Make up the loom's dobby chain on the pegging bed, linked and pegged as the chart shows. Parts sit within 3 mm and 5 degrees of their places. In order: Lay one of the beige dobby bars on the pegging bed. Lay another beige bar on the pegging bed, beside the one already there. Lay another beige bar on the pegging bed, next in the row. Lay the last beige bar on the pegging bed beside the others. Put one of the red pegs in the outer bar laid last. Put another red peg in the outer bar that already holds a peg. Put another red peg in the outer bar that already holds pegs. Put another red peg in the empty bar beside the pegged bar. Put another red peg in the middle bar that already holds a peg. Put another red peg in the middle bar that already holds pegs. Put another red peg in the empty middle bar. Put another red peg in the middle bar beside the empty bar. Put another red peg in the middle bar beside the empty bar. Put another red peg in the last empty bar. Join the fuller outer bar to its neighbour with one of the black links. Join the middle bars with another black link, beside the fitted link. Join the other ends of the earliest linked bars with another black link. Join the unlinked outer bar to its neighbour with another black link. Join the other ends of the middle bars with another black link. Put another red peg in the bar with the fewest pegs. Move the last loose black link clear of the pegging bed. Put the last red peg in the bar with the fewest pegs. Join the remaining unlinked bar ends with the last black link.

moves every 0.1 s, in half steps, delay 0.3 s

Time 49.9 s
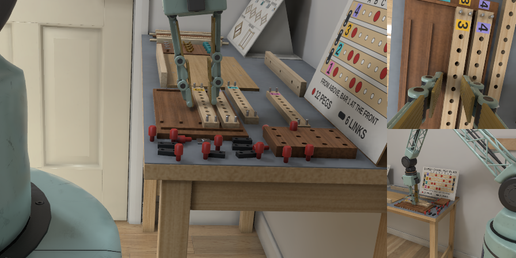C518 R508569519514599501599486508035e481393447

hold
hold
R500482500
R503464503
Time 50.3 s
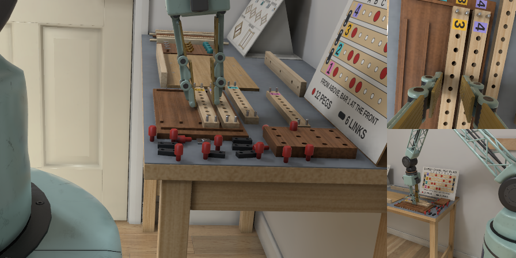C518 R509569519514599501599486508035e481393447

R515462515499498502500
R532476532498500507500
R547490549499500511500
R558496558499500513500
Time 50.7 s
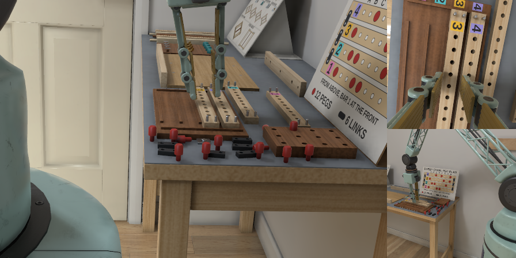C518 R511563520514599501599486509035e482390445

R561502562499500513500
R561504562501500510500
R552506552502500508500
R540508538504500507500
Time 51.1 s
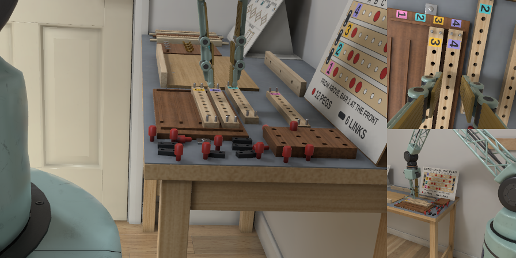C518 R522562532505600499599495509035e492399449

R521506523
hold
hold
hold
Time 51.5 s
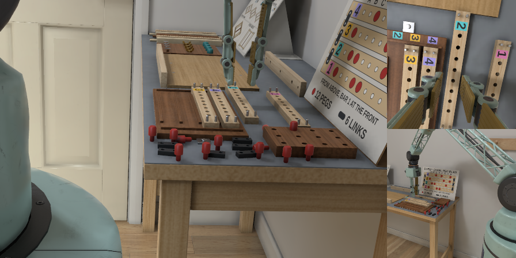C518 R531563541499600499600501509035e500408453

R500530500500500500465
R500556500
R500552500
R499522498
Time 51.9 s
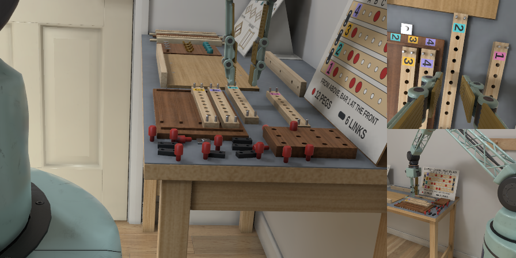C518 R531565541500600500600500509035e500408454

R500506500
R502508499
R506506500
R511504501
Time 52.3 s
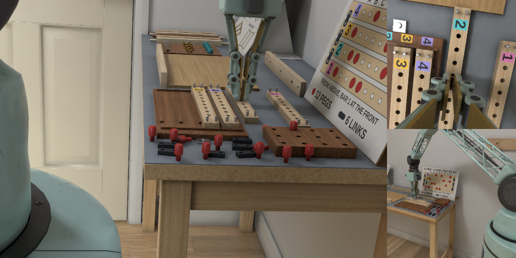C518 R531572541500600499600501509000e501412456

R515504500
R515502500
R511492501
R504480501499502498535
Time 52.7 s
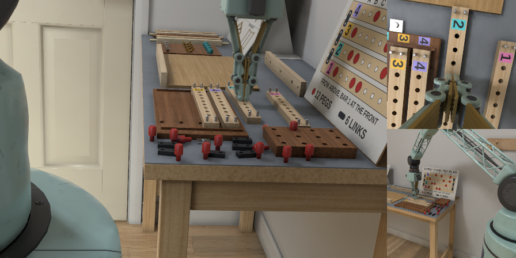C518 R533572541500600500600500509000e502413456

R498466501
R494460500500500500500
R496474499
R498492501
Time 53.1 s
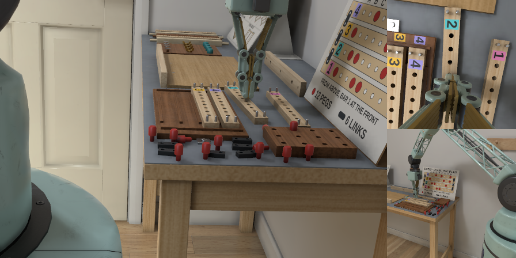C518 R534569541500600500600500508003e502411455

hold
R500500500
hold
hold
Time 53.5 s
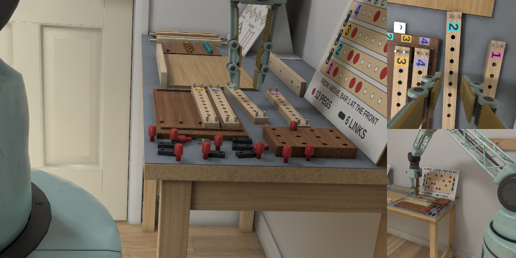C518 R533565541500600500600500508035e501409454

R499520498500490500500
R499538498500482500500
R499538498500488500500
R499522498
R500510500
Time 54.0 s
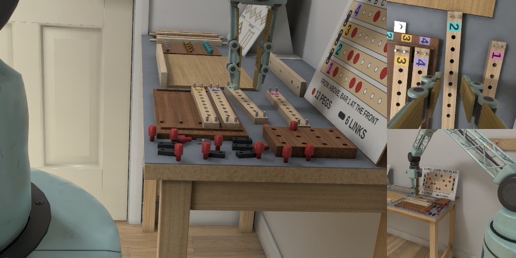C518 R533568541500600499599500514035e501411455

R501508502
hold
hold
R500500500500500500465
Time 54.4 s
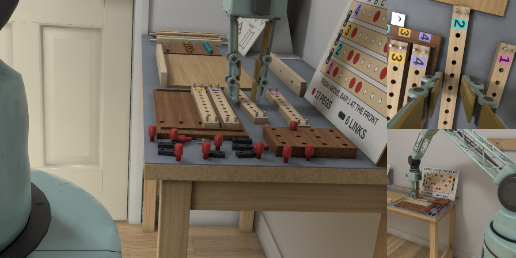C518 R533573541500600499599500517035e502413456

hold
hold
hold
hold
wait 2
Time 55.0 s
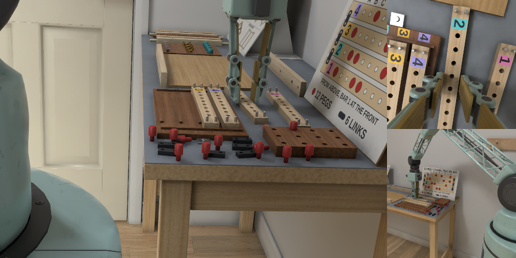C518 R533573541500600499599500517028e502413456

hold
R498474501
R495448497
R482438487501500498500
R464454475500502494500
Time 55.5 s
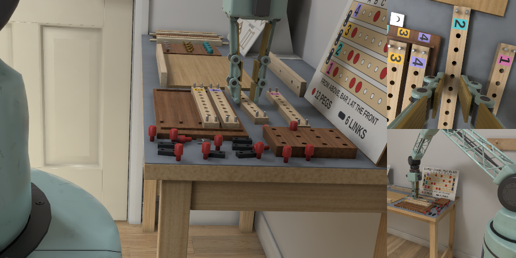C518 R533571541500600500599500517027e502412455

R443474462500504492500
R433490455497506490500
R427500450497506490500
R427500450497504490500
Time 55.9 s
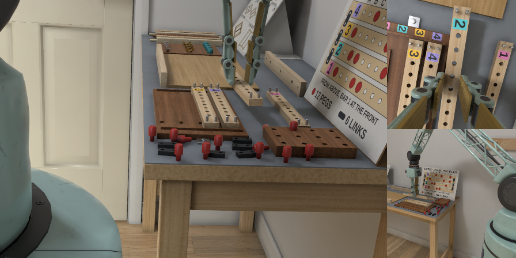C518 R526561536504600502599496515027e495400449

R430498451498504492500
R430498453498506492500
R440502459498504492500
R453504468498504494500
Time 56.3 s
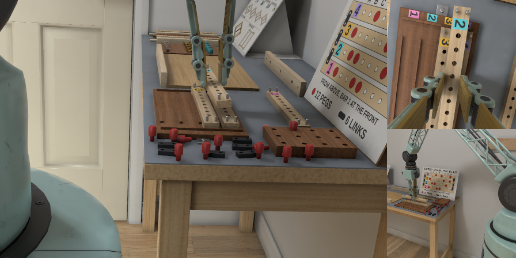C518 R510561525512599502599488511027e482391445

R477504484
hold
R501500502
hold
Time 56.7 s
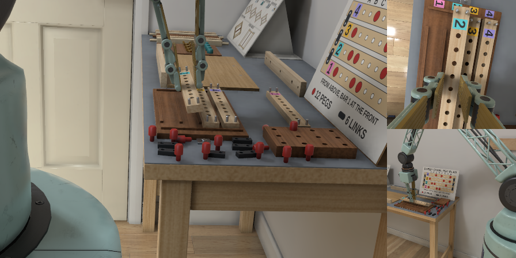C518 R500561518517599502598483508027e473387443

R500500500
hold
R500510500
R500526500499500502500
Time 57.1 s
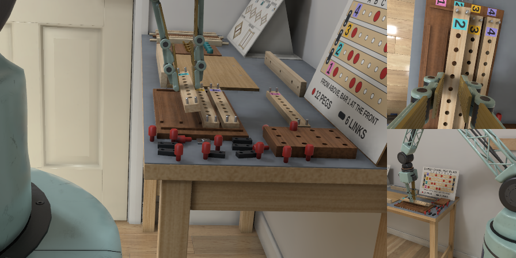C518 R500562518516599501598484508027e474387443

R502536501
R502528499
R500518500
R500510500
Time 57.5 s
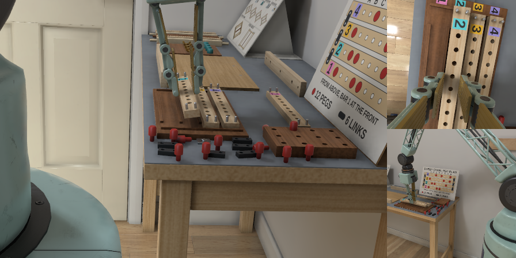C518 R500566518515599500599485508027e475390446

R500506500
hold
hold
R500500500500500500510
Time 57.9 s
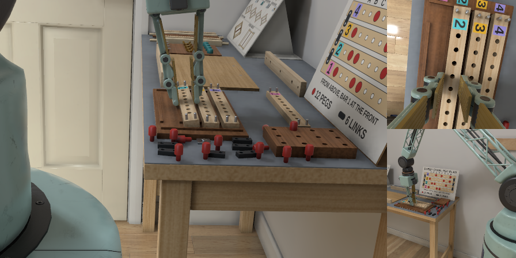C518 R500569518515599501599485508027e475392447

R500500500500500500507
hold
hold
hold
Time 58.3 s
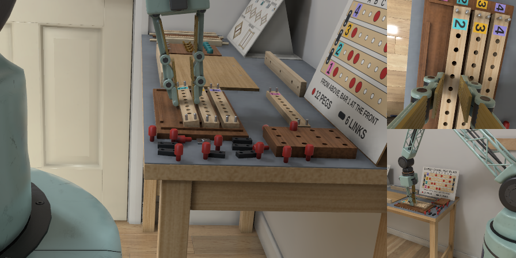C518 R500569518515599501599485508037e475392447

hold
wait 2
R500482500
R504466501
R524466505501500502500
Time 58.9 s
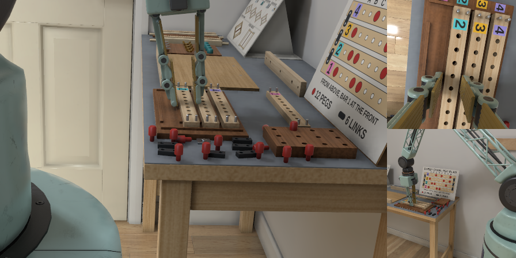C518 R500569518515599501599485508035e475392447

R549480513499500504500
R574490518498500507500
R590492522498500509500
R596498524500500508500
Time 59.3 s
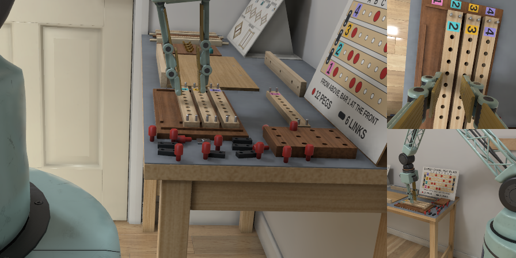C518 R506563520514599501599486508035e478389444

R596500524502500506500
R594500523502500506500
R596502524502500506500
R596502524502500506500
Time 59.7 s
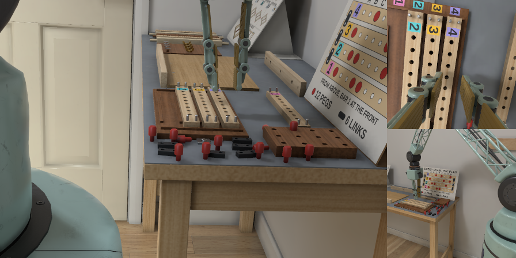C518 R526562525507600500599493509035e493395445

R594504523501500504500
R580506519501500504500
R560506514
R532506510
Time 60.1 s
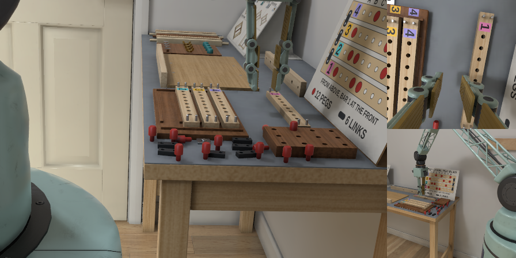C518 R547562530501600499600499509035e508404447

R507502504
hold
R499500498502500499500
hold
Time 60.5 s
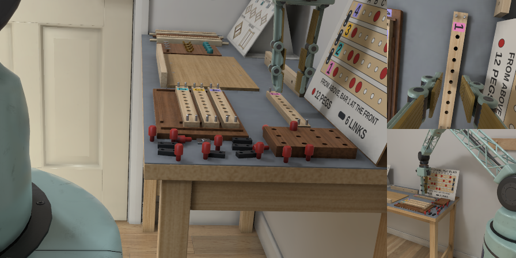C518 R555563532499600499600501509035e514408448

hold
R501526502
R501550502
R501550502
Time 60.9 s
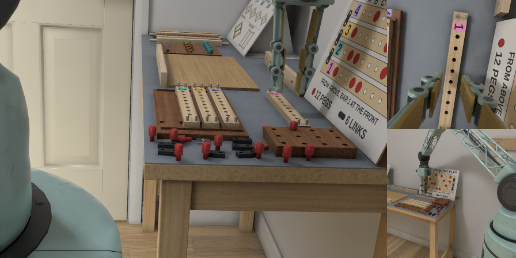C518 R555563532500600500600500509035e514408447

R499526498
R500510500
R500508500
hold
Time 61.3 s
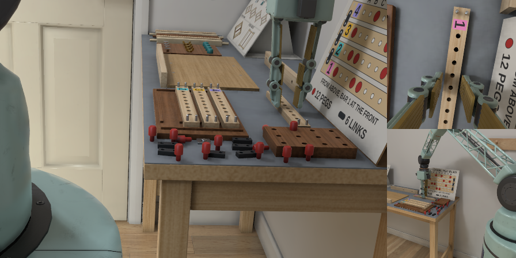C518 R555572532499600500600501509035e515413450

hold
hold
R500502500
hold
hold
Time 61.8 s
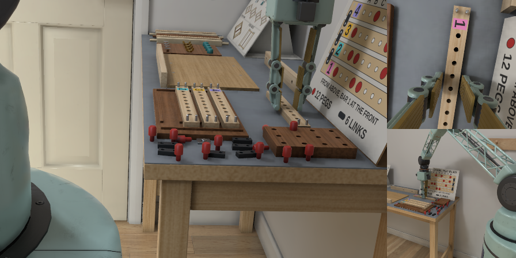C518 R555573532500600500600500509035e515413450

R500500500500500500465
hold
hold
hold
hold
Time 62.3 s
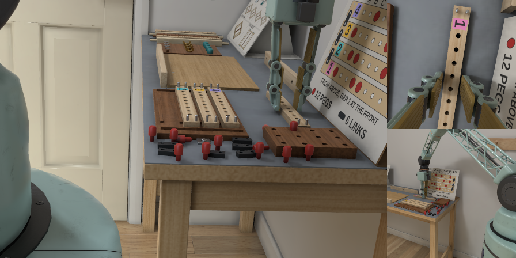C518 R555573532500600500600500509029e515413451

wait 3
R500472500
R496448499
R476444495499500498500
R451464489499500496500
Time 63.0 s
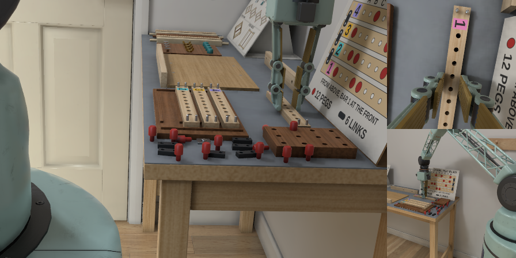C518 R555573532500600500600500509027e515412450

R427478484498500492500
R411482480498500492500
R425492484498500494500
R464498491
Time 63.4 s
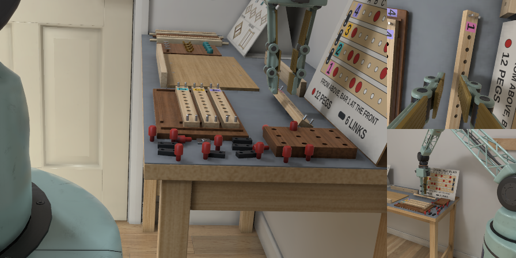C518 R548563530502600501600498509015e507402446

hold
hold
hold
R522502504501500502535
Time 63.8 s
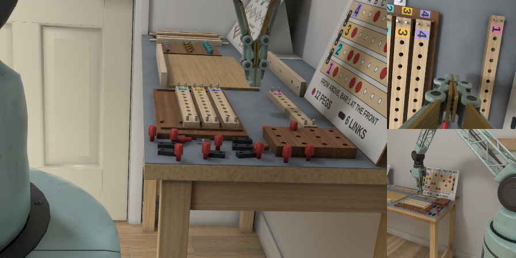C518 R535561528507600501599493509000e499397445

R548504509501498502500
R573506515500496506500
R580506519498496509500
R575508514500496506500
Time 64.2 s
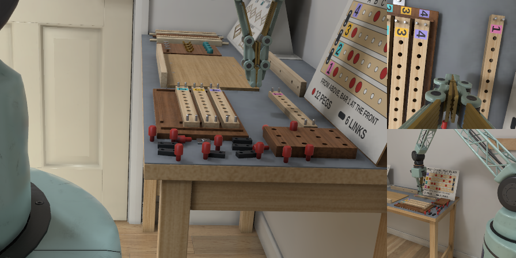C518 R539561528506600501599494509002e502399446

R558508513501498504500
R531504506
hold
R500500500
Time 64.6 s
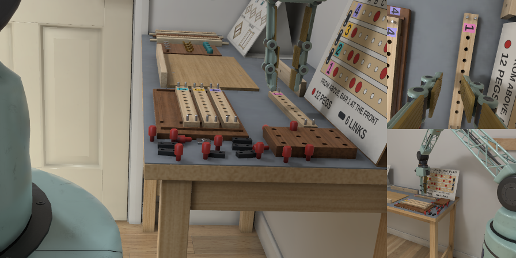C518 R555563531500600499599500512035e514408448

hold
hold
hold
R500526500
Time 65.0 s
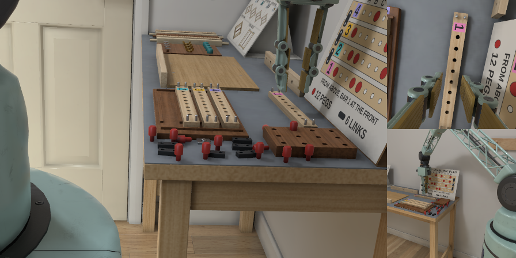C518 R557563532500600500599500512035e515409447

R500552500
R500550500
R500526500
R500510500
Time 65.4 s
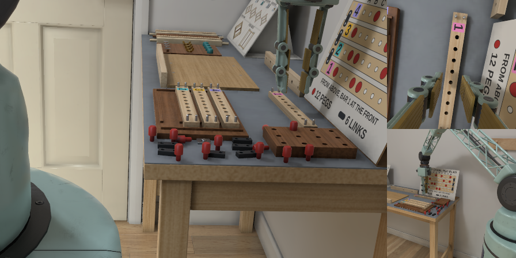C518 R557566532500600500599500512035e516412449

R500510500
hold
hold
hold
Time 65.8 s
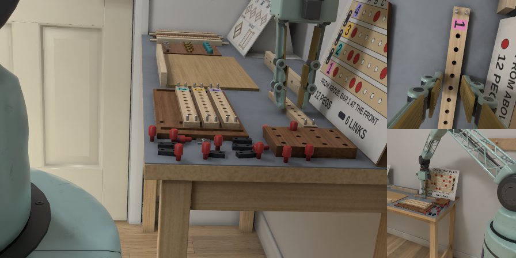C518 R557573532500600499599500512035e516414451

R500500500500500500465
hold
hold
hold
hold
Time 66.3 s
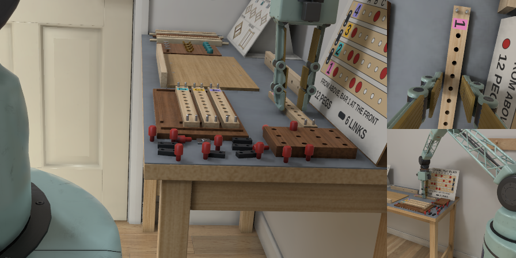C518 R557573532500600500599500512032e516414450

hold
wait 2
R502474499
R498448499
R476444495499500498500
